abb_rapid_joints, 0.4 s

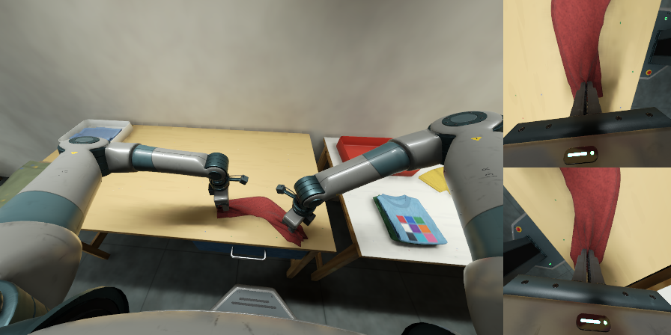R joints 90 29 -124 130 -114 64 58, 406 -129 826, 0 0 -100, 75 -66 0, 4. L joints 73 37 -99 120 68 -81 7, 475 148 826, 0 0 -100, -98 -21 0, 4. Torso joints 750. Base. Head 5 48. Camera 134 7 1473, 66 6 -75, 9 -100 0
T_ROB_R: MoveAbsJ [89.6,29.0,-124.4,129.8,-114.5,64.4,58.2], vmax, fine, tool0;
T_ROB_R: g_MoveTo 4.4;
T_ROB_L: MoveAbsJ [72.8,37.3,-98.8,119.7,67.9,-80.8,7.4], vmax, fine, tool0;
T_ROB_L: g_MoveTo 3.6;
Set_torso [749.7];
Set_base [0.0,0.0,0.0];
Set_head [5.1,48.0];

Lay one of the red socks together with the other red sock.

T_ROB_R: MoveAbsJ [89.2,29.0,-124.4,129.6,-114.8,64.4,58.2], vmax, fine, tool0;
T_ROB_R: g_MoveTo 19.4;
T_ROB_L: MoveAbsJ [72.5,37.2,-98.9,119.5,67.7,-80.5,7.2], vmax, fine, tool0;
T_ROB_L: g_MoveTo 19.6;
Set_base [0.0,0.1,0.0];
